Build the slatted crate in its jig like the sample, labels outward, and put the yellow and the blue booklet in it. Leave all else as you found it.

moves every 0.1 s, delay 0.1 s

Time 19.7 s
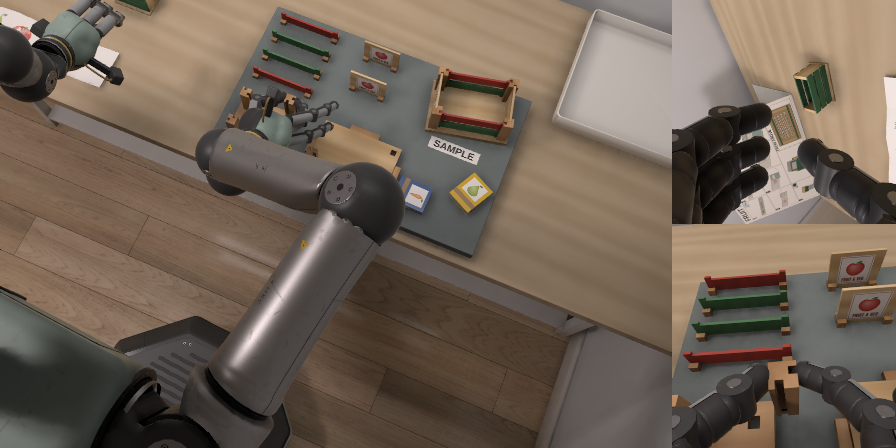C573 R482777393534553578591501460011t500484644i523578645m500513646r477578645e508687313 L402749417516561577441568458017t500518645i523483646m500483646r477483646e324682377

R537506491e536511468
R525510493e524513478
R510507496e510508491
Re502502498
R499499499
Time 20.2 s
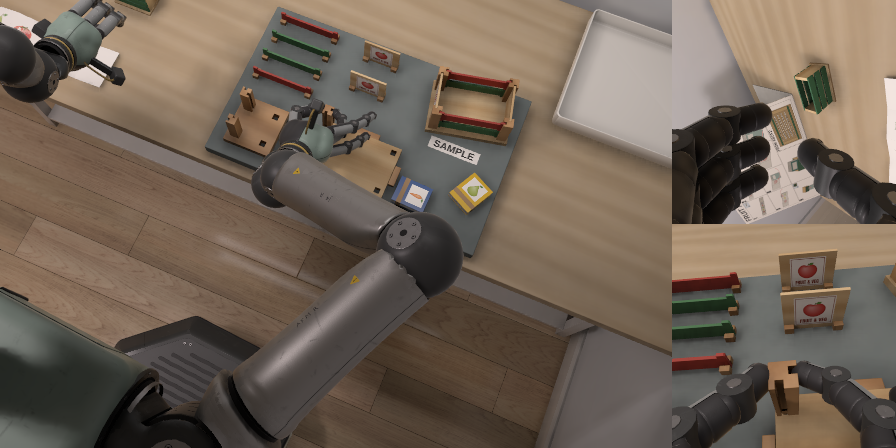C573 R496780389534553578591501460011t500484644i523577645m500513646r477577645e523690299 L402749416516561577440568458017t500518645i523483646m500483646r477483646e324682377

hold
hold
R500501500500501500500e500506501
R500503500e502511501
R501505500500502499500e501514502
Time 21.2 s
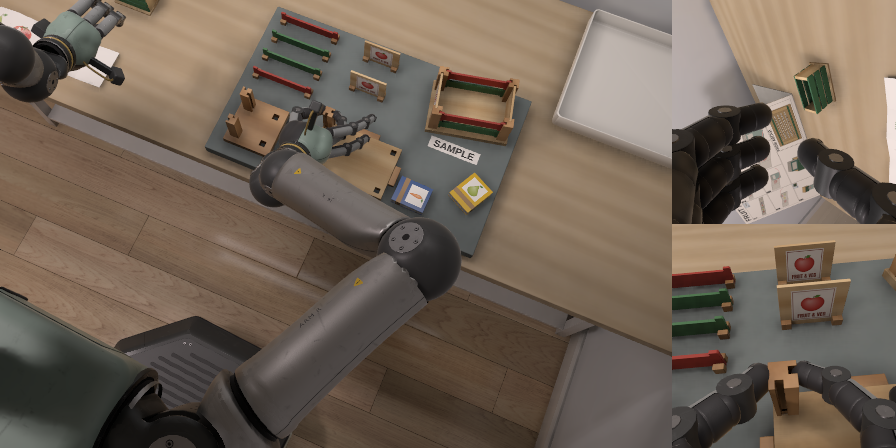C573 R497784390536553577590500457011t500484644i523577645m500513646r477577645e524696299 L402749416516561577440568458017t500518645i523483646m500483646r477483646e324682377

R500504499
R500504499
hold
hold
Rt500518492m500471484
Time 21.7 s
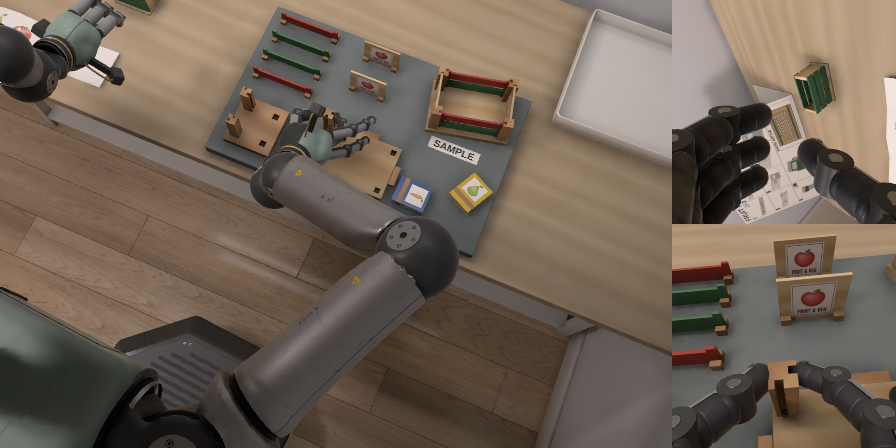C573 R497785390537553577590500457010t500484644i523577645m500513646r477577645e524697300 L402749416516561577441568458017t500518645i523483646m500483646r477483646e324682377

Rt500506498m500489496
Rt500499500m500500501
Rm500501500
Rt500499500
Rm500500499
Rt500497500m500502499
Rt500496499m500504499
Rt500495499
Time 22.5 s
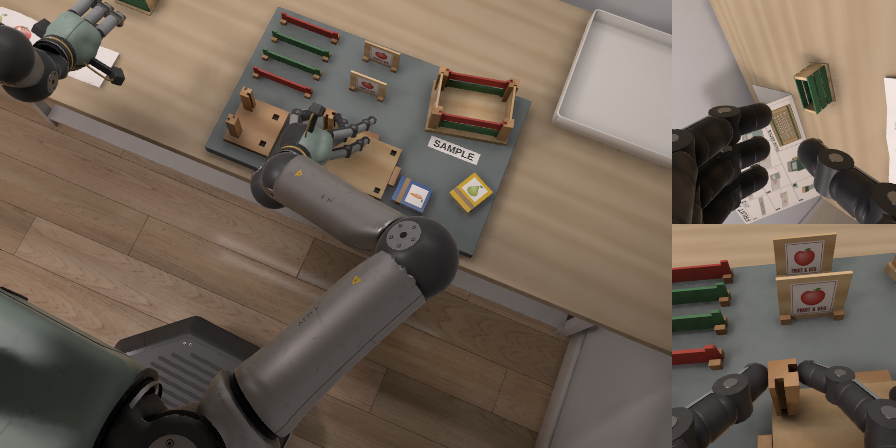C573 R497786390536553577590500457016t500481644i523577645m500516646r477577645e524697300 L402749417516561577440568458017t500518645i523483646m500483646r477483646e324682377

Rt500497500i500510495m500504500r500510495
Rt500499501i500517491m500503501r500517491
Ri500517491r500517491
Rt500500501i500515490r500515490
Ri500510492r500510492
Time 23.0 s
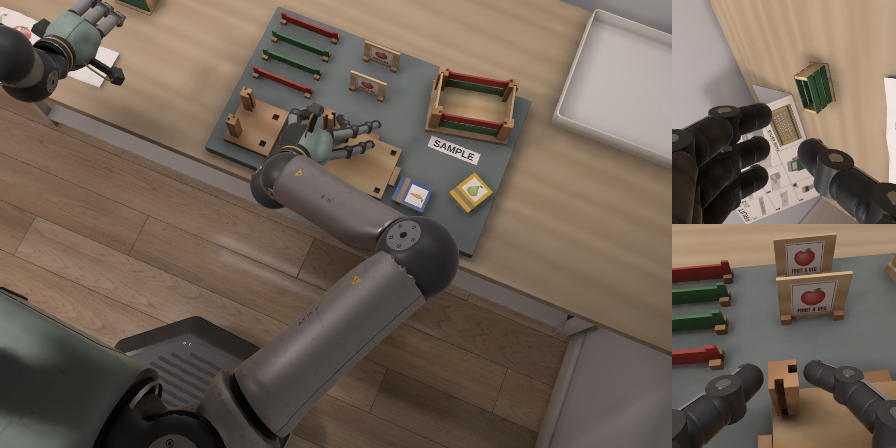C573 R497786390536553577590500457025t500478644i523592638m500521646r477592638e524697300 L402749416516561577440568458017t500518645i523483646m500483646r477483646e324682377

hold
R500498499i500504496r500504496
R500489498
R498479498
R492474498
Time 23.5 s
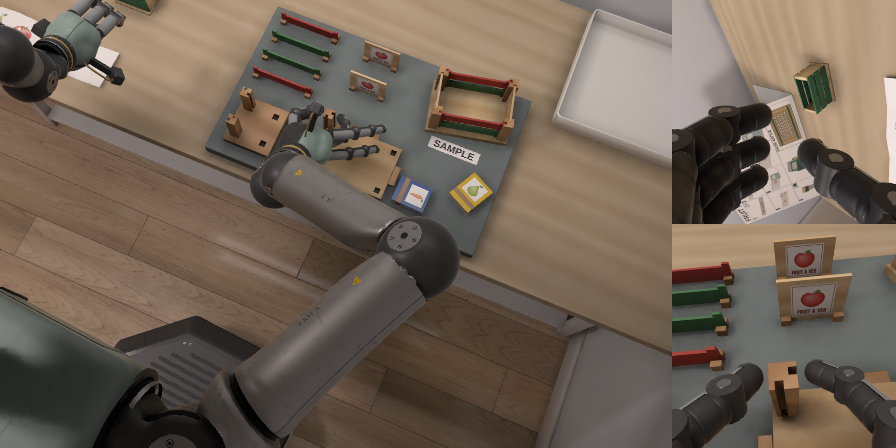C573 R497784390536553577590500457026t500477645i523602630m500521647r477602630e524696299 L402749417516561577440568458017t500518645i523483646m500483646r477483646e324682377

R483474497499500500500
R470478496
R459484496499500500500
R454489496499499501500e470505532
R452492496e457490536
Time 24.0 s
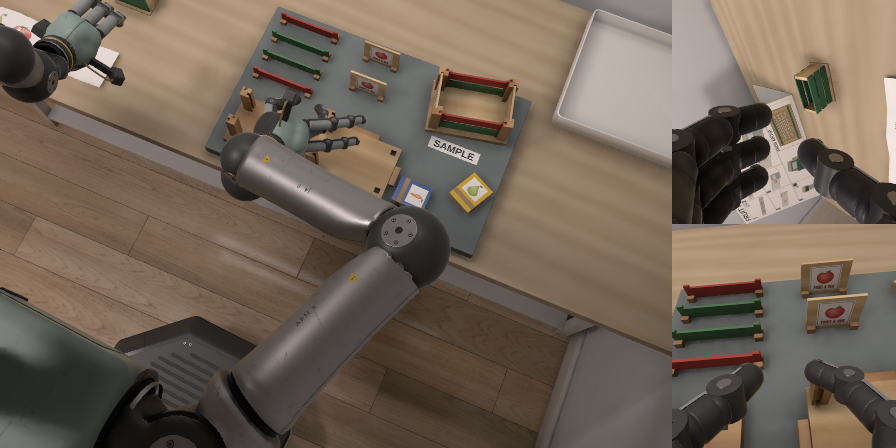C573 R484772389536554576591500458026t500477645i523602629m500521647r477602629e519696304 L402749416516561577440568458017t500518645i523483646m500483646r477483646e324682377

R453495495e446476537
R455496495500500500500e440471533
R459501495499500500500e445475524
R463505495e447481519
R476510496e460489512
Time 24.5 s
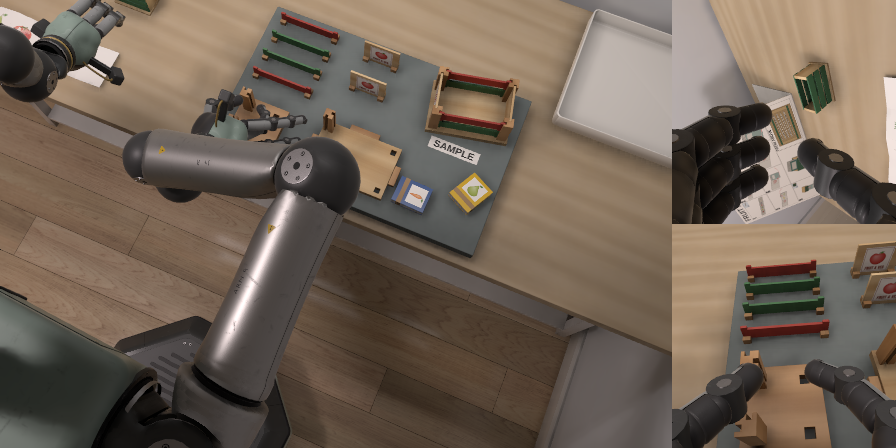C573 R459770387533555577591501460026t500477645i523602629m500521647r477602629e491685321 L402749417516561577441568458017t500518645i523483646m500483646r477483646e324682377

R487512497e473495507
R495508498e487498503
hold
R500500498
hold
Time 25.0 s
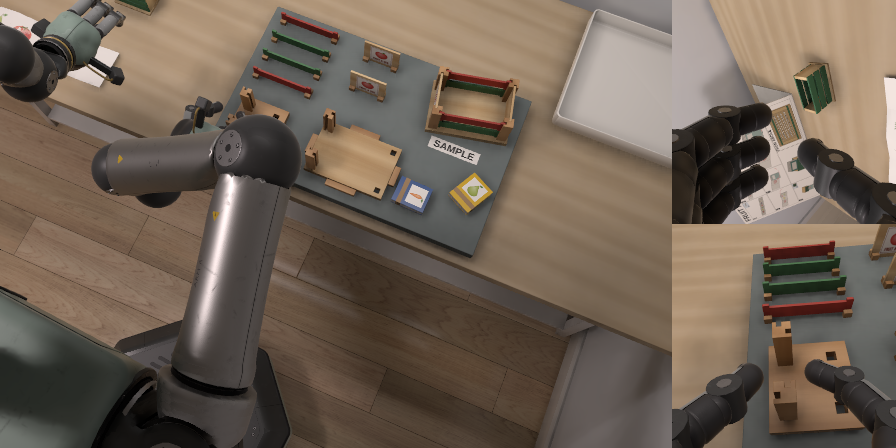C573 R452775386534555576591501459026t500477645i523602629m500521647r477602629e478682325 L402749417516561577441568458017t500518645i523483646m500483646r477483646e324682377

R500501498
R499506498500499500500
R499513497
R499516497500499501500
R499517498t500501500m500498500
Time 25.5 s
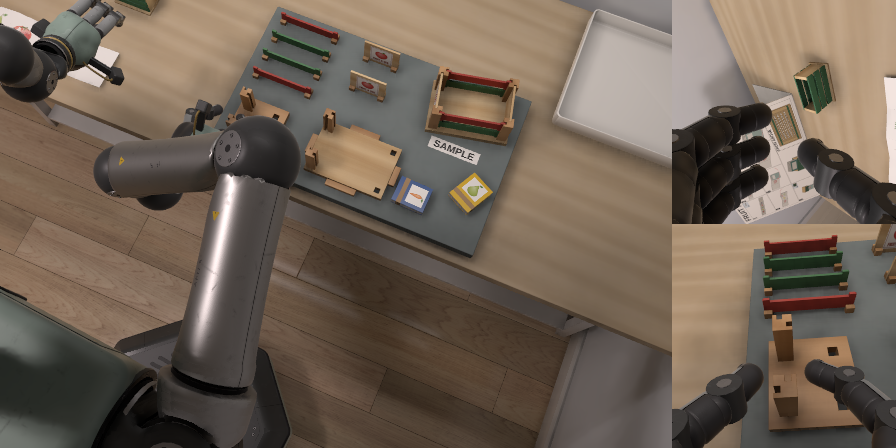C573 R451778386533555576592500460026t500477645i523602629m500521647r477602629e477684326 L402749417516561577441568458017t500518645i523483646m500483646r477483646e324682377

R500514498t500504500m500495500
R500511498m500495500
R500505498t500504500m500495500
Rt500504500m500496500
Rt500502499m500495498
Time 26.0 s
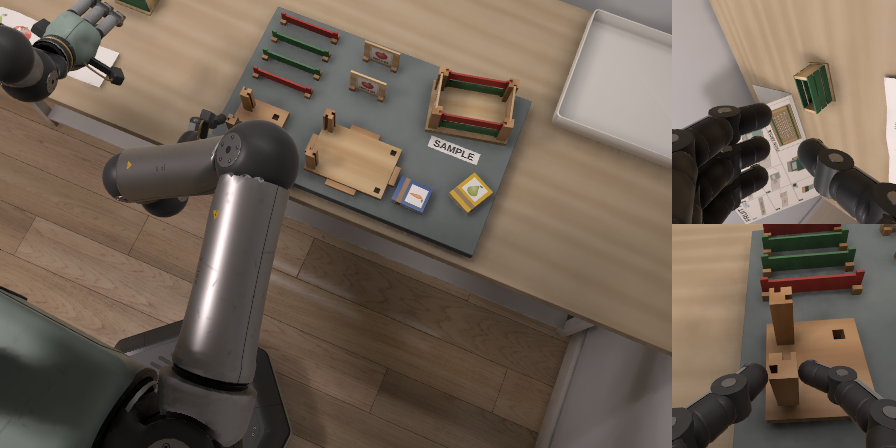C573 R451785386532556577592501461018t500481645i523602629m500516647r477602629e477689327 L402749417516561577441568458017t500518645i523483646m500483646r477483646e324682377

Rt500512495i500497503m500481491r500497503
Rt500521490i500495504m500468482r500495504
Rt500525487i500494505m500464478r500494505
Rt500524488i500494505r500494505
Ri500494505r500494505
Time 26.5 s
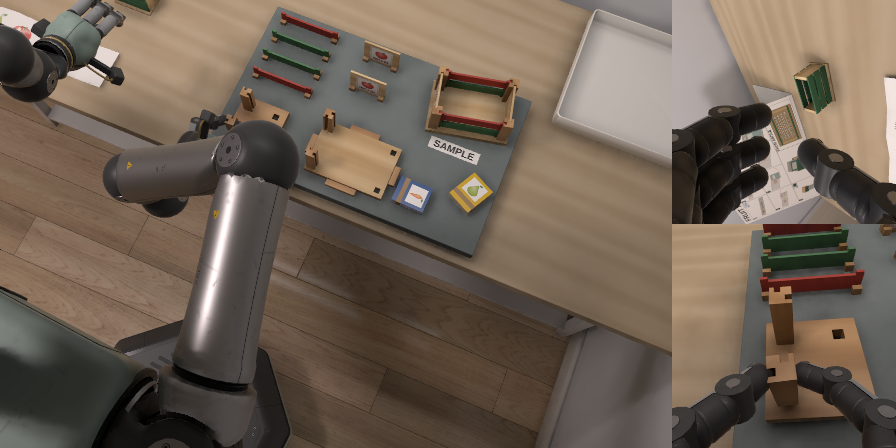C573 R451785386532556577592501461011t500484644i523598633m500513645r477598633e477689327 L402749417516561577441568458017t500518645i523483646m500483646r477483646e324682377

Ri500493505r500493505
Ri500493504r500493504
Ri500493504r500493504
Ri500493504r500493504
R500494499i500493504r500493504
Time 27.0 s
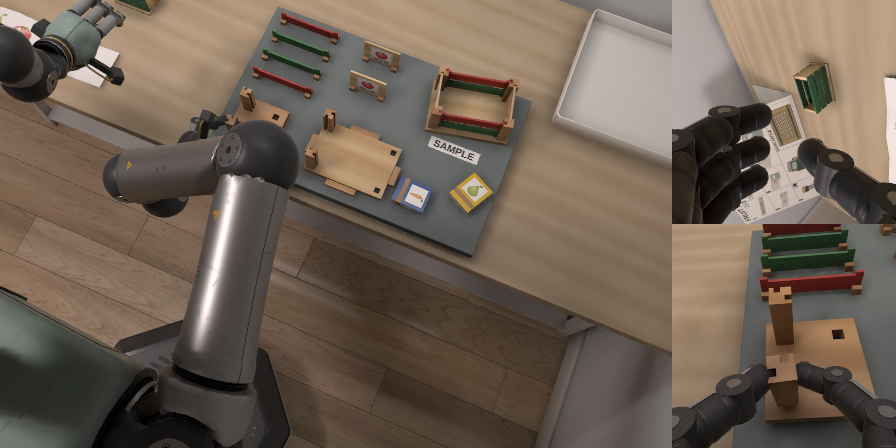C573 R451785386532556577592501461011t500484643i523588639m500513645r477588639e477689327 L402749417516561577441568458017t500518645i523483646m500483646r477483646e324682377

R500483499i500493504r500493504
R504472497i500493503r500493503e505478494
R511464493e503462489
R522464488e514458483
R533471483
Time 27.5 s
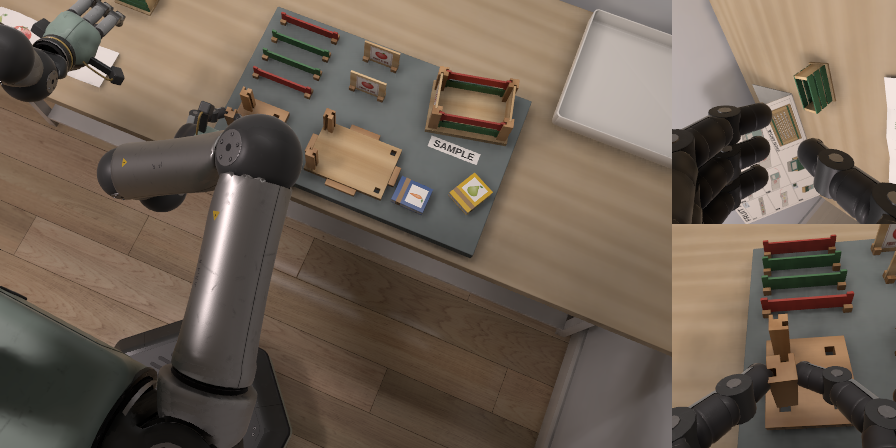C573 R453774385532555577592501461011t500484643i523579644m500513645r477578644e478679324 L402749417516561577441568458017t500518645i523483646m500483646r477483646e324682377

R542480481
R546487479500501500500
R545494478e551497471
R546497478e557503464
R545499478500500500500e566516454
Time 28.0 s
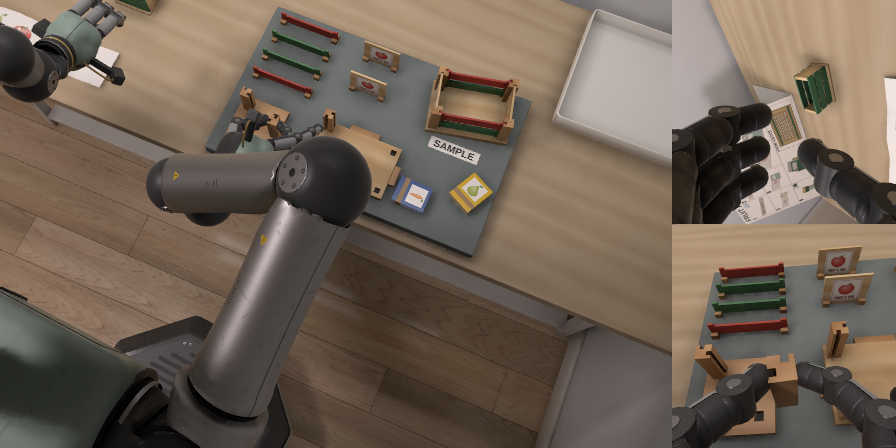C573 R475764375533556576592501460011t500484643i523578645m500513645r477578645e500668310 L402749417516561577441568458017t500518645i523483646m500483646r477483646e324682377

R546500478e568523444
R546503478e564527434
R543505479e558537424
R539509481e548548421
R536512483e534550424
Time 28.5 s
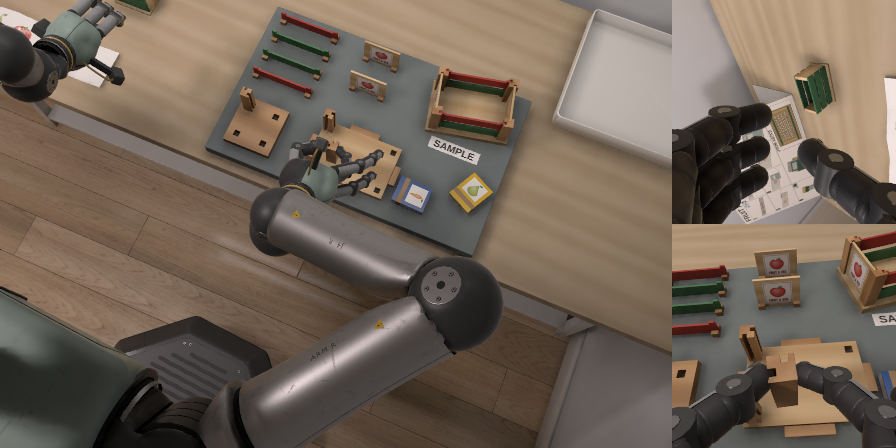C573 R500766364533556576591501460011t500484643i523578645m500513645r477578645e534681278 L402749416516561577440568458017t500518645i523483646m500483646r477483646e324682377

R532517485e521543435
R526523487
R518524492
R509522496
R502516498
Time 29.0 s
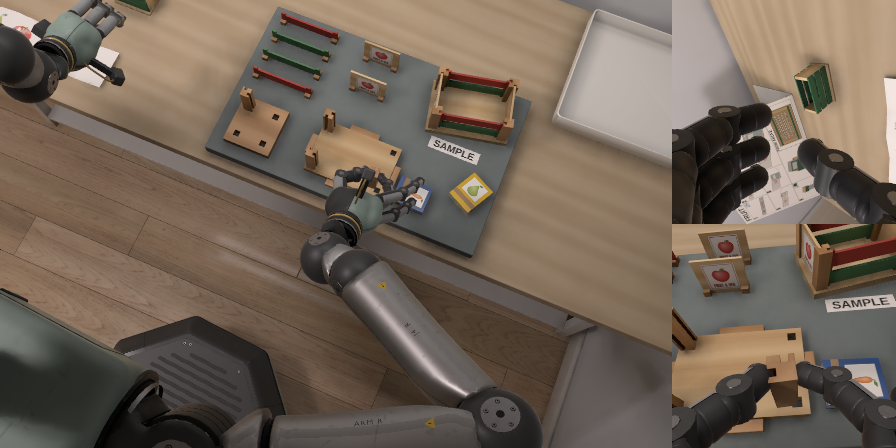C573 R517776356534556576591501459011t500484643i523578645m500513645r477578645e544700249 L402749416516561577440568458017t500518645i523483646m500483646r477483646e324682377

R499507499
hold
hold
hold
hold
R499499500
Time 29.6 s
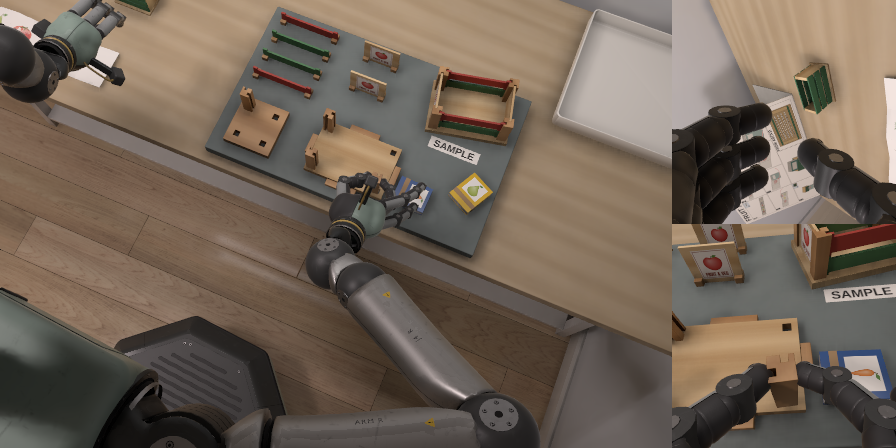C573 R518781356533556576591501460011t500484643i523578645m500513645r477578645e544702249 L402749416516561577440568458017t500518645i523483646m500483646r477483646e324682377

R498499501
hold
hold
hold
R500500500500501501500
R502502500499503500500
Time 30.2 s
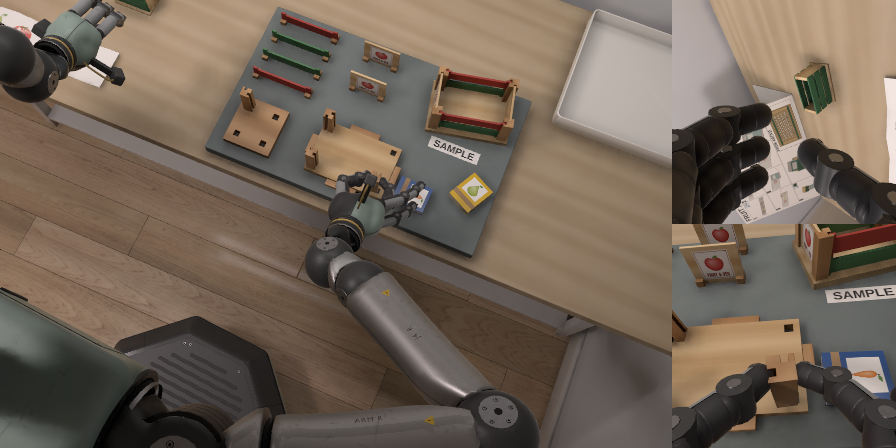C573 R517781356533556576591501460011t500484643i523578645m500513645r477578645e544702249 L402749416516561577440568458017t500518645i523483646m500483646r477483646e324682377

R503503501499505499500
R502503501499505500500
R501503500499504500500
R500503499
R500504499
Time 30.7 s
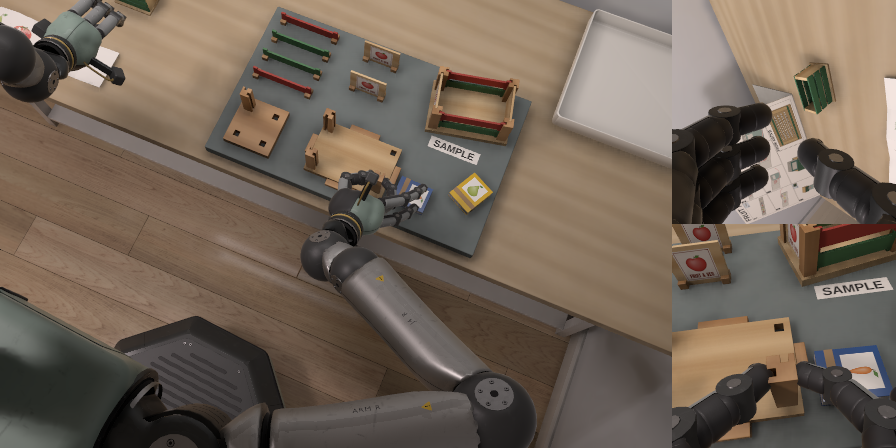C573 R519783357539557572588500453011t500484643i523578645m500513645r477578645e544702254 L402749416516561577440568458017t500518645i523483646m500483646r477483646e324682377

R500505499
R500505499
R499504499
R499503499
hold
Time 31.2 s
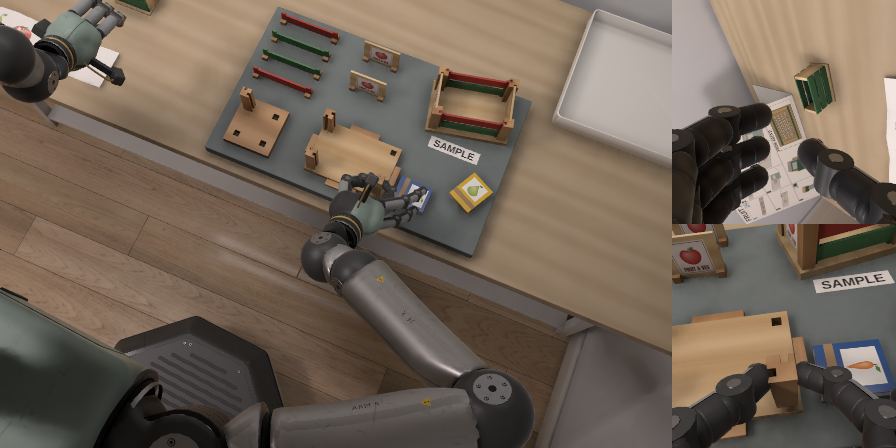C573 R519786357539557572588500453011t500484643i523578645m500513645r477578645e543703255 L402749416516561577440568458017t500518645i523483646m500483646r477483646e324682377

hold
Rt500518492m500473486
Rt500506498m500490497
Rt500499500m500500501
Rm500500499
Rt500499500m500500499
Rm500500499
Rt500497500i500502499m500503500r500502499
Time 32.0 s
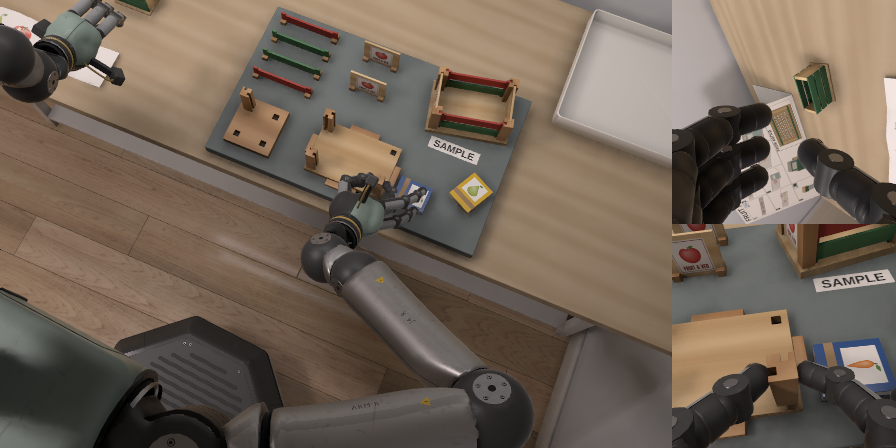C573 R519786357539557572588500453015t500482644i523578645m500515646r477578645e543704255 L402749416516561577440568458017t500518645i523483646m500483646r477483646e324682377

Rt500497500
Rt500497500
Ri500510495m500503500r500510495
Rt500498501i500513493r500513493
Ri500517490m500503501r500517490
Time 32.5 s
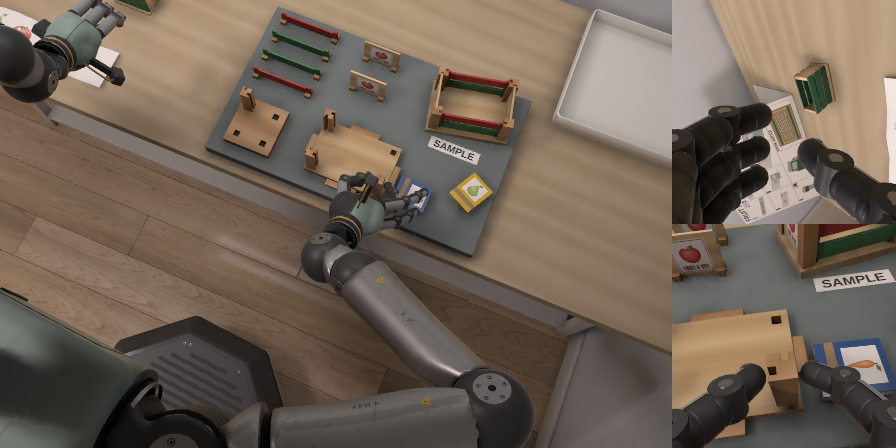C573 R519786357539557572588500453022t500479644i523584642m500519646r477584642e543704255 L402749416516561577440568458017t500518645i523483646m500483646r477483646e324682377

hold
Ri500510493r500510493
Rt500499500i500507495r500507495
R499497499
R499488499i500502498r500502498
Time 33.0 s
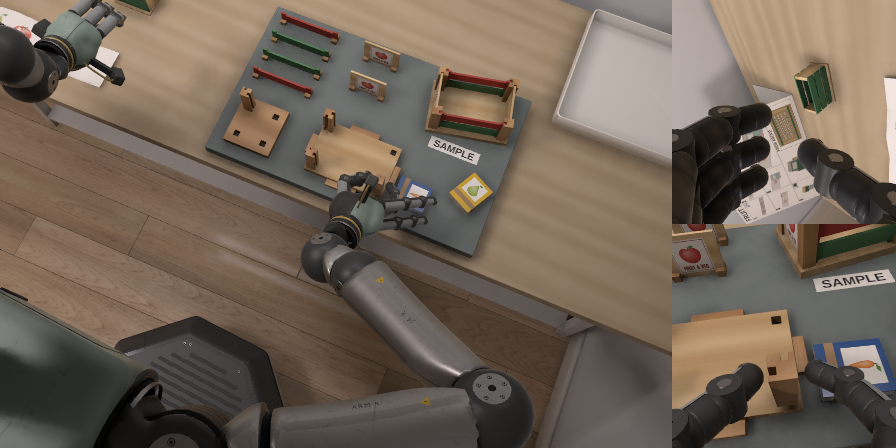C573 R519786357539557572588500453026t500477645i523601630m500521647r477601630e543704255 L402749416516561577440568458017t500518645i523483646m500483646r477483646e324682377

R498479500i500502498r500502498
R492478505497500501500e497488515
R486479510494500503500e493481533
R481480515491500504500e488476546
R473483522487500505500e480474558
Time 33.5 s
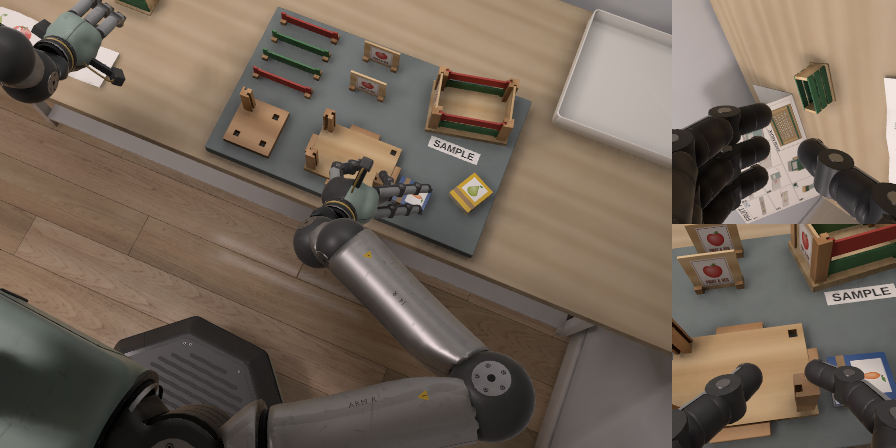C573 R514776360536562570589500454026t500477645i523601631m500521647r477601631e542698260 L402749416516561577440568458017t500518645i523483646m500483646r477483646e324682377

R465486528484500506500e472473565
R460489530482500507500e465471563
R458490531481499508500e462474556
R458492530482499508500
R459494530483499508500
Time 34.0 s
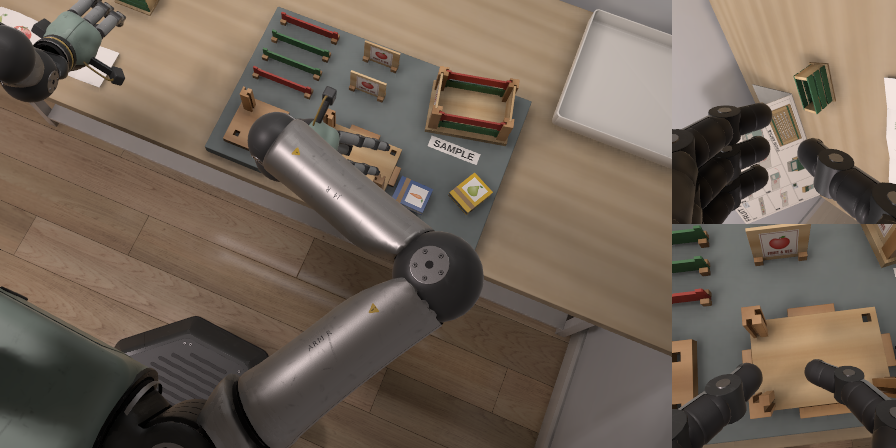C573 R494770376525584547589498455026t500477645i523601631m500521647r477601631e527684291 L402749417516561577440568458017t500518645i523483646m500483646r477483646e324682377

R459495531483499509500
R459496530483499509500e449492542
R460498529483498508500e440486539
R463498528485498508500e437492536
R467501526486499508500
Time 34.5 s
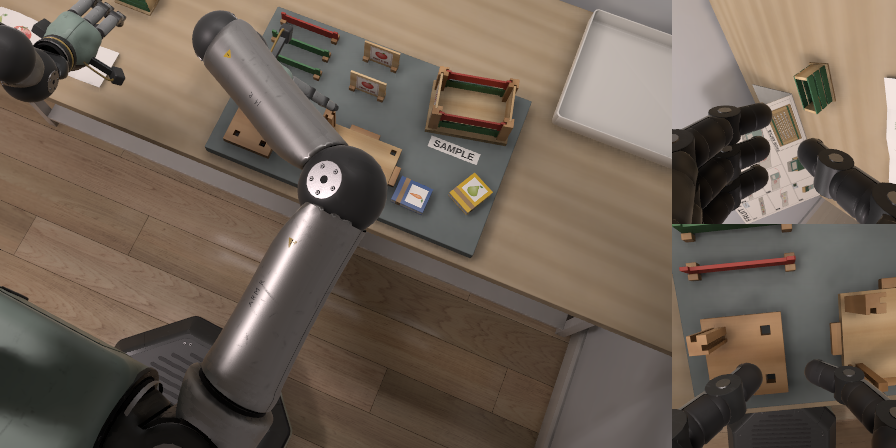C573 R471769392510598518591498458026t500477645i523601631m500521647r477601631e501679314 L402749417516561577440568458017t500518645i523483646m500483646r477483646e324682377

R471505523488499507500
R479511516491500505500e444519521
R487511510495500503500
R494506504
hold
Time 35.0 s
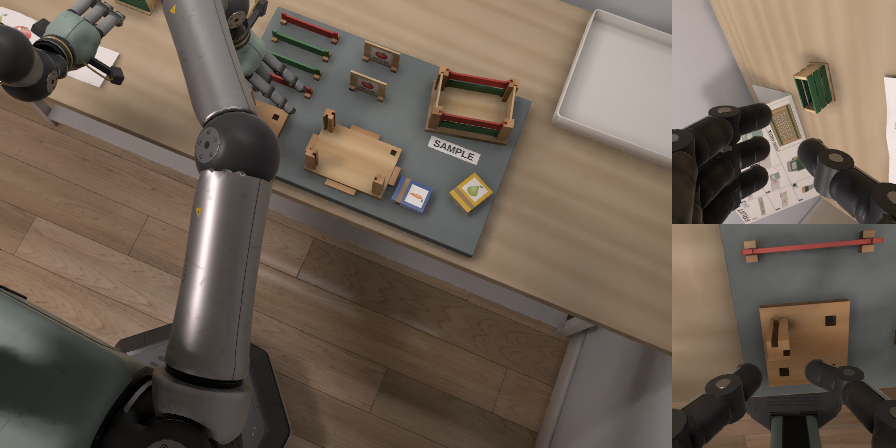C573 R458774402500600500591500460026t500477645i523601631m500521647r477601631e471685328 L402749417516561577441568458017t500518645i523483646m500483646r477483646e324682377

hold
hold
hold
hold
hold
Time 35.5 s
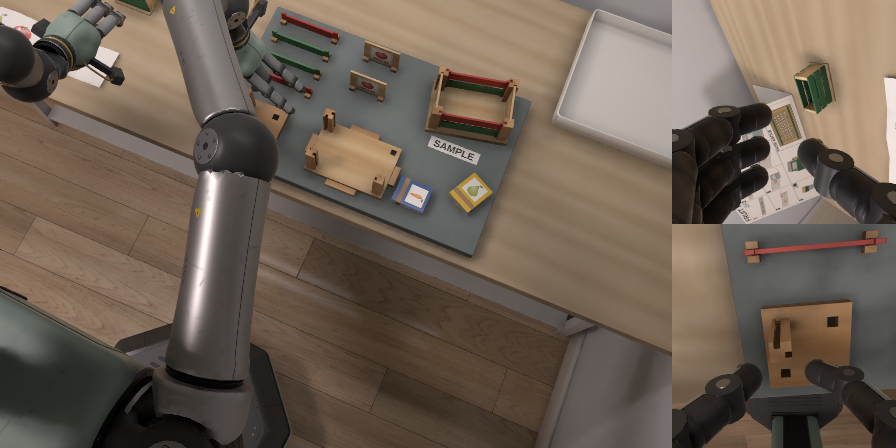C573 R459774402500600500591500459026t500477645i523601631m500521647r477601631e471686328 L402749417516561577441568458017t500518645i523483646m500483646r477483646e324682377

R501499497
R502499495
hold
R501499497
hold
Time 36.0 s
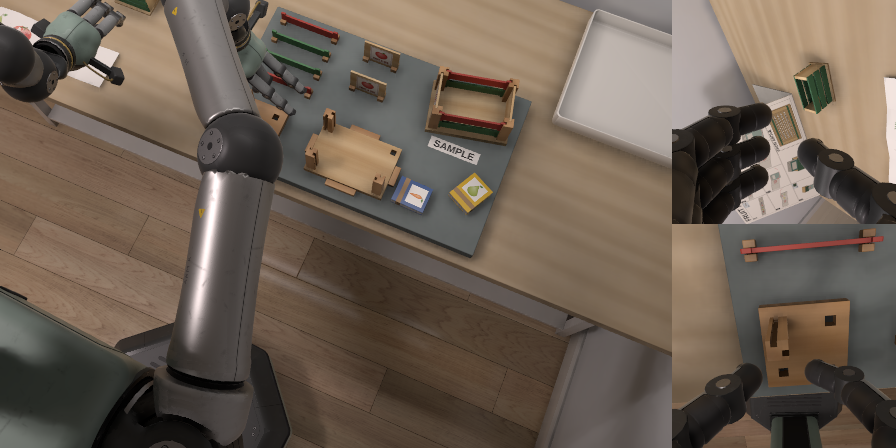C573 R459774401500600501591500459026t500477645i523601631m500521647r477601631e472685328 L402749417516561577441568458017t500518645i523483646m500483646r477483646e324682377

hold
R499507498
R498514499
R498517499
R499516499500500500500t500501500i500502498m500498500r500502498
R500514498t500504500m500495500
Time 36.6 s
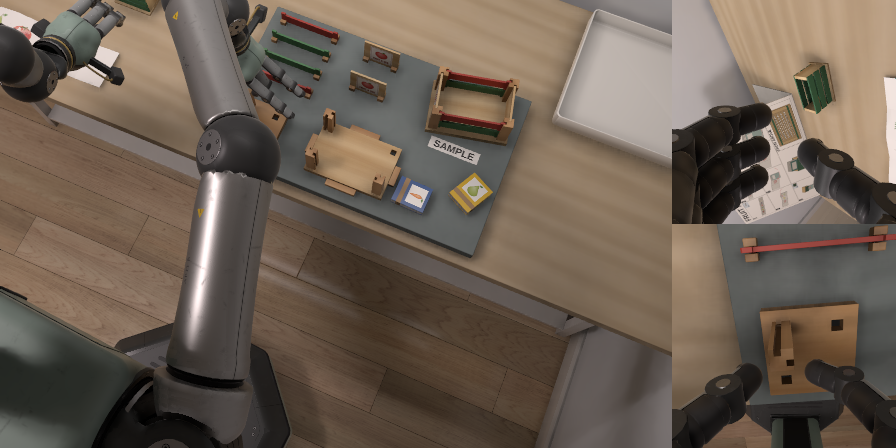C573 R458779402500600500591500459026t500477645i523601631m500521647r477601631e471689328 L402749417516561577441568458017t500518645i523483646m500483646r477483646e324682377

R500511497m500495500
R501505497t500504500m500494500
R501501498t500504500
R500499498t500504500
Rt500506498i500502498m500489496r500502498
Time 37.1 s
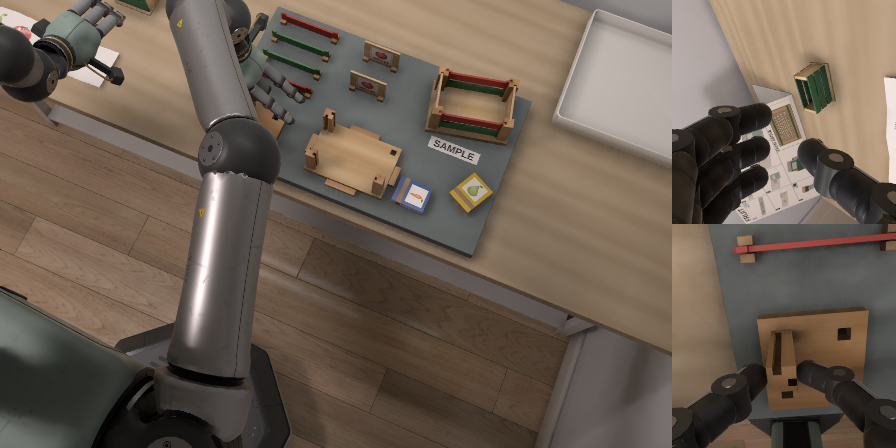C573 R458784402500600500591500459016t500481645i523600632m500515647r477600632e471692329 L402749417516561577441568458017t500518645i523483646m500483646r477483646e324682377

Rt500515493i500499501m500475487r500499501
Rt500524488i500496503m500463477r500496503
Rt500524487i500494505m500463476r500494505
Rt500524488i500493505r500493505
Ri500493505m500464477r500493505
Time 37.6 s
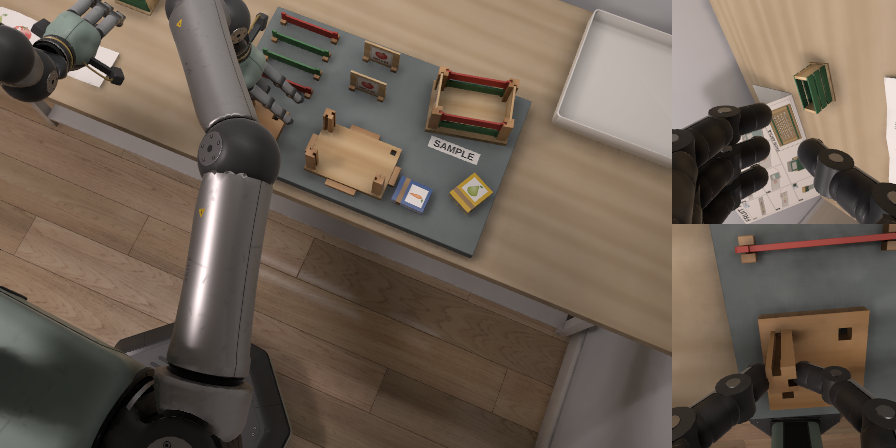C573 R458784402500600500591500459011t500484644i523596635m500512646r477596635e471692329 L402749417516561577441568458017t500518645i523483646m500483646r477483646e324682377

hold
Ri500494504r500494504
hold
R500497498
R500487498
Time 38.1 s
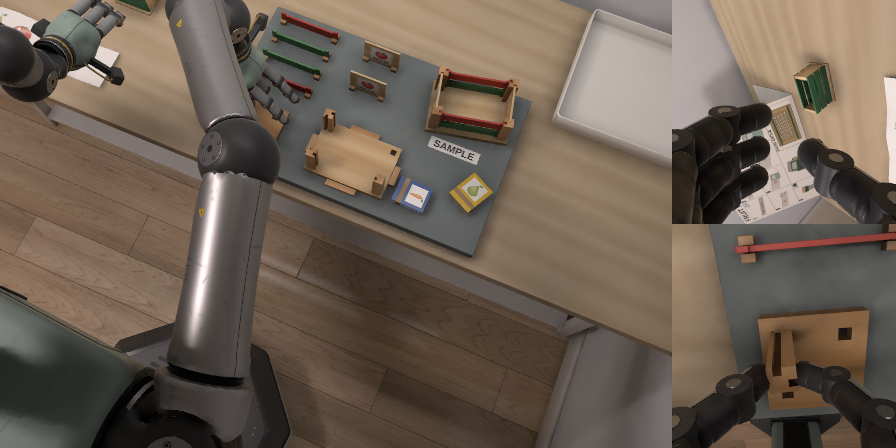C573 R458784402500600500591500459011t500484644i523587641m500512646r477587641e471692329 L402749417516561577441568458017t500518645i523483646m500483646r477483646e324682377

R502475497500502500500
R508465495500509500500
R514461493500517500500
R521467491500526500500e512481493
R526477489500533500500e517484492
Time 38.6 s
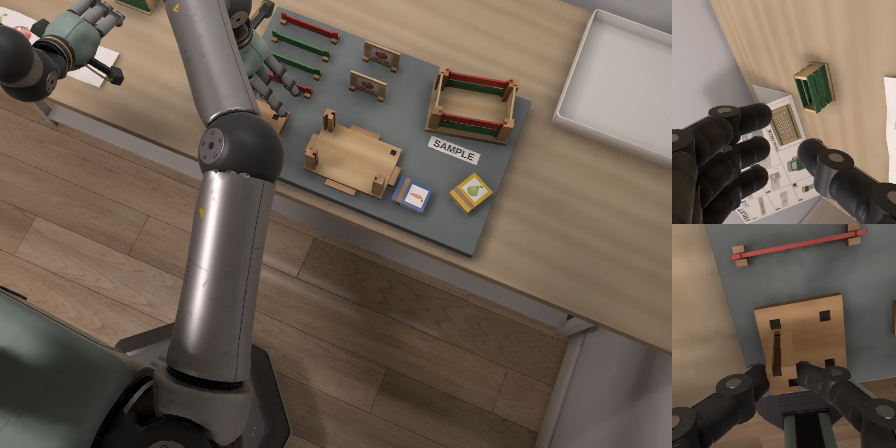C573 R461770401500600500585500448011t500484644i523586642m500512646r477586642e473684327 L402749417516561577441568458017t500518645i523483646m500483646r477483646e324682377

R528487488500535500500e518488492
R529492488500537500500e519492492
R528496488499536500500e517497493
R527497489500536500500e518501494
R527499489500536500500e518501493
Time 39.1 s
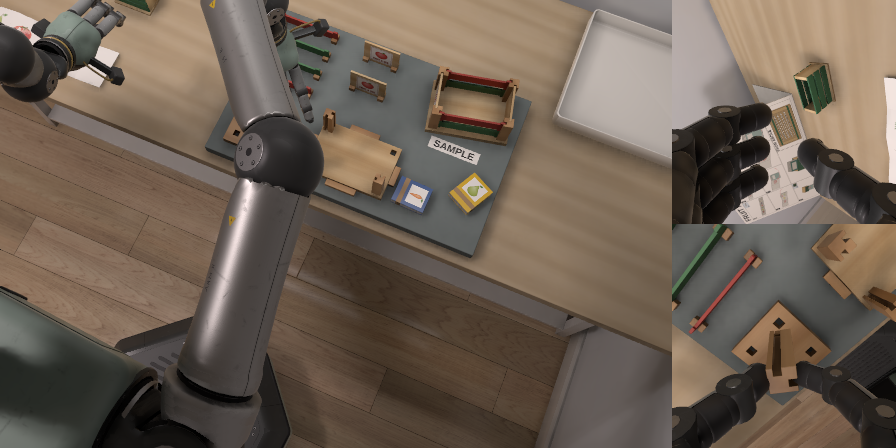C573 R476763396500600500535500406011t500484644i523586642m500512646r477586642e485676322 L402749417516561577441568458017t500518645i523483646m500483646r477483646e324682377

R527500489500535500500e516500493
R528499489500535500500e515500493
R528499488500536500500e515501493
R527500488500536500500e515503493
R527500489500536500500e513502494
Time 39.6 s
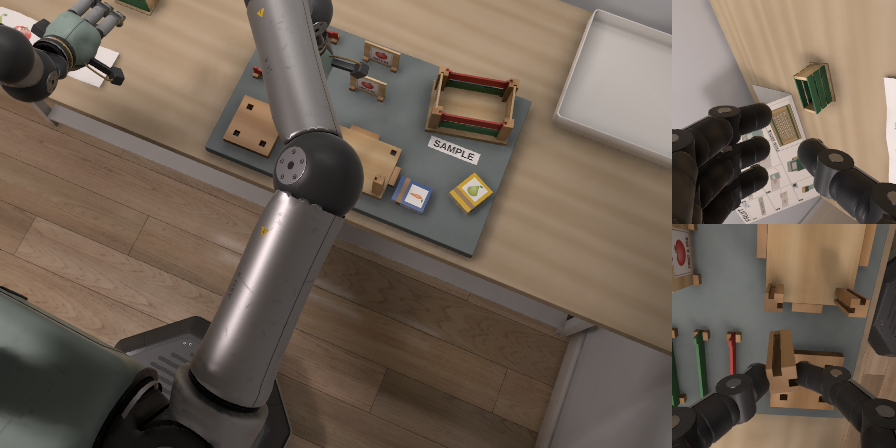C573 R491763391500600500467500405011t500484644i523586642m500512646r477586642e496675316 L402749417516561577441568458017t500518645i523483646m500483646r477483646e324682377

R527500489500535500500e512503495
R528499489500536499500e511502494
R527500489500536499500e510502494
R527499489500536500500
R527501489500535500500e510506495
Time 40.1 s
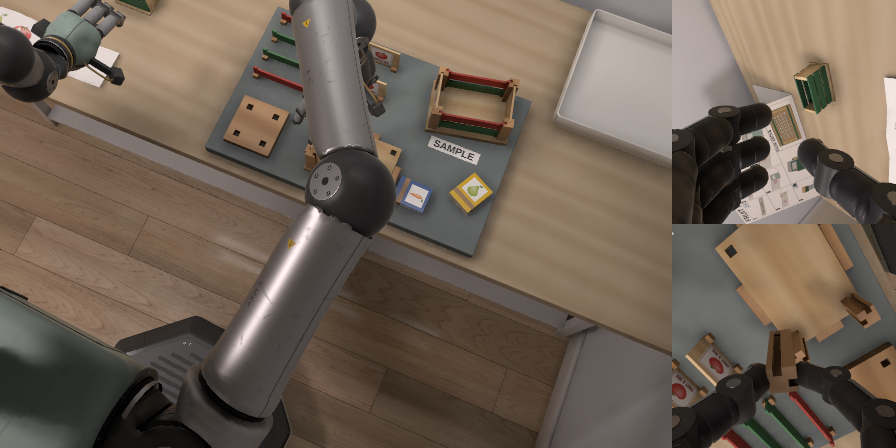C573 R506763385500600500414500448011t500484644i523586642m500512646r477586642e504676311 L402749417516561577441568458017t500518645i523483646m500483646r477483646e324682377

R527504489500535500500e509505495
R527507489500536500500e510509496
R526512489500535500500
R524521490500532499500
R520528491500526499500
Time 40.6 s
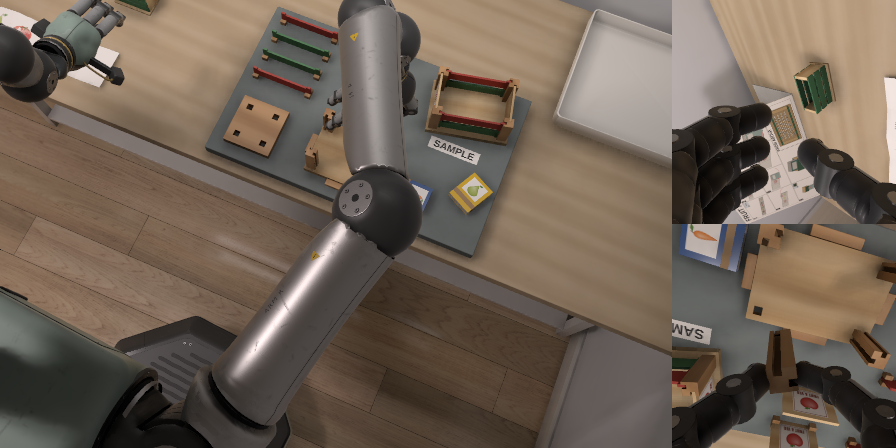C573 R521766380500600500401500514011t500484644i523586642m500512646r477586642e512680307 L402749416516561577441568458017t500518645i523483646m500483646r477483646e324682377

R512527495500516500500
R505523497500508500500
R500512498
hold
hold
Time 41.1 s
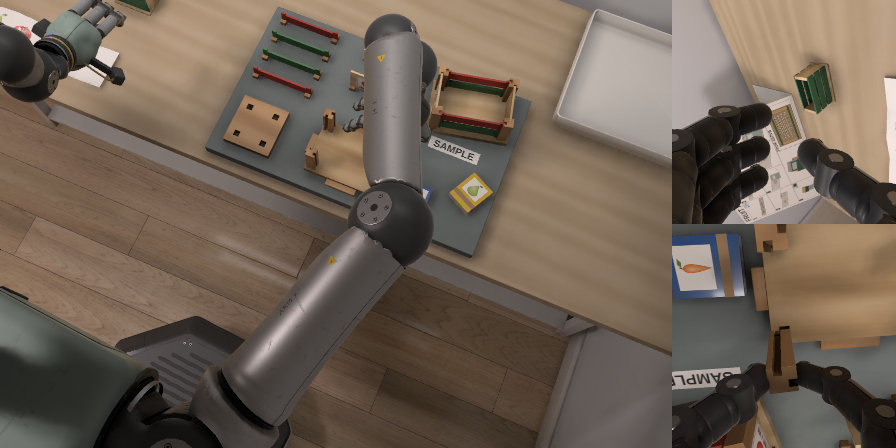C573 R527779378500600499409500541011t500484644i523586642m500512646r477586642e515688307 L402749417516561577440568458017t500518645i523483646m500483646r477483646e324682377

R500499498
hold
hold
hold
hold
R499499499
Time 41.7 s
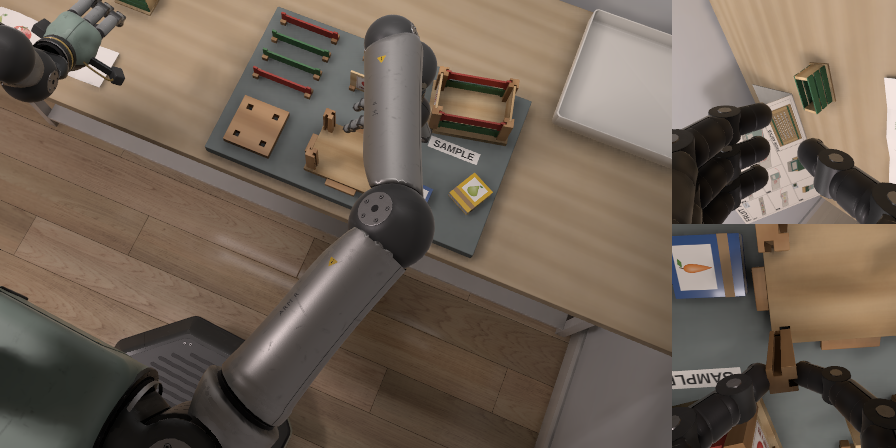C573 R527779378500600500408500540011t500484644i523586642m500512646r477586642e515688307 L402749417516561577440568458017t500518645i523483646m500483646r477483646e324682377

R498499500
hold
hold
hold
R500500498501501501500
R500502498501502501500
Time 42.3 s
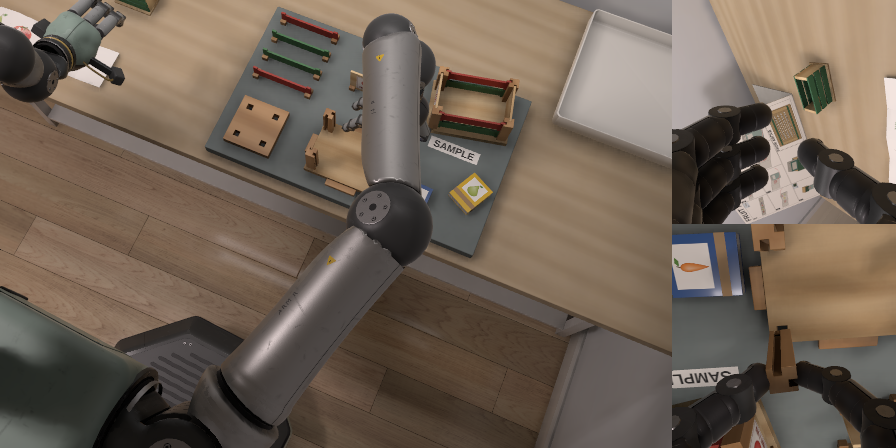C573 R527779379500600500408500540011t500484644i523586642m500512646r477586642e515688307 L402749416516561577440568458017t500518645i523483646m500483646r477483646e324682377

R501504498501503501500
R501505498501503502500
R500505498
R500505499
R500504499
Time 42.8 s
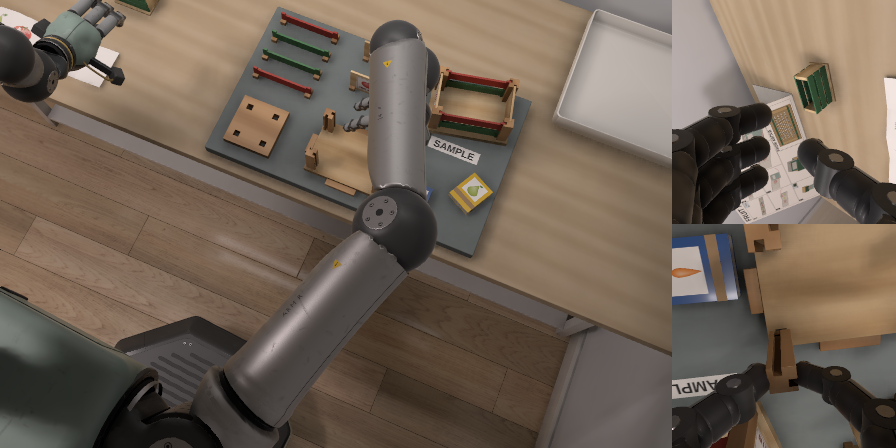C573 R527782378498600501410497544011t500484644i523586642m500512646r477586642e516690306 L402749416516561577440568458017t500518645i523483646m500483646r477483646e324682377

R499504498
R499505498
R500505498
R500503499
hold
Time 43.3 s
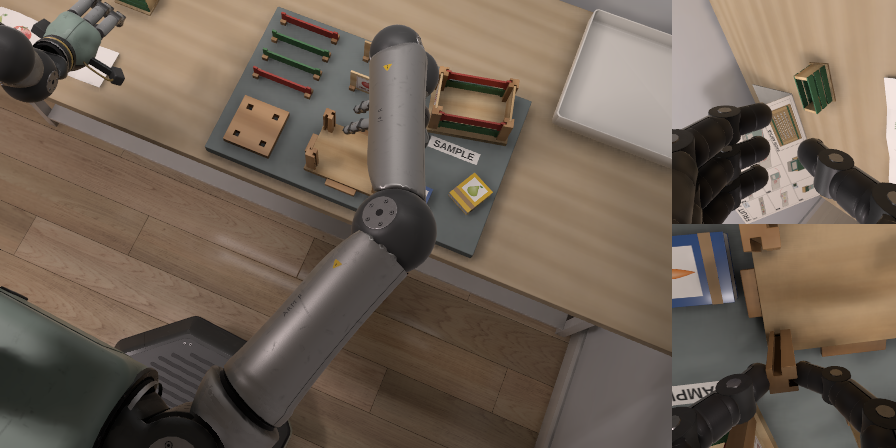C573 R527785378498600501410497544011t500484644i523586642m500512646r477586642e516692306 L402749416516561577440568458017t500518645i523483646m500483646r477483646e324682377

R499500498
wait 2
Rt500513495m500480491
Rt500499500m500499500
Rm500501500
hold
